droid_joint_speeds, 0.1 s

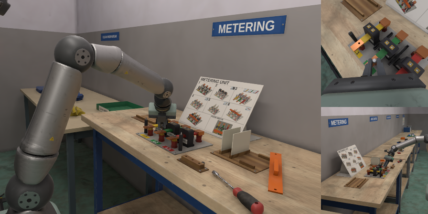R joints 12 14 21 101 30 43 116, 585 148 82, 37 47 -80, 79 -62 0, 12. Torso joints 362. Base. Camera -48 -696 385, 58 79 -21, 81 -59 4

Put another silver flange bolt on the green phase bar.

[-0.01, 0.01, 0.00, -0.01, 0.00, -0.04, 0.01, 1.00, 0.000, 0.000, 0.000, 0.00]
